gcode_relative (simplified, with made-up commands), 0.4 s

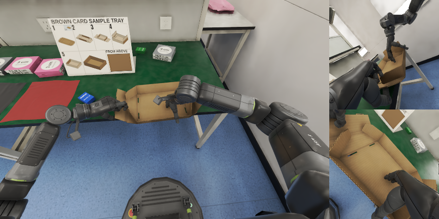R 474 -86 30, -21 -6 -98, 94 25 -22, 96, tips 15 -12 123, 21 104 125, 4 109 124, -12 107 122, -28 105 102. L 478 146 52, 22 -49 -84, -35 77 -54, 19, tips 16 -23 106, 17 -71 108, 6 -44 74, -10 -40 66, -22 -39 60. Base. Head -6 46. Camera 147 -7 528, 57 -7 -82, -10 -99 2

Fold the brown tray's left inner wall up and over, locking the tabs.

T1 G91 G1 X0.0 Y0.0 Z-1.1
T1 M100 (middle) 0.5 -2.3 0.8
T2 G91 G1 X0.6 Y-5.5 Z7.9 A0.2 B0.0 C0.0 S17.4
T2 M100 (thumb) -0.2 -1.1 -0.6
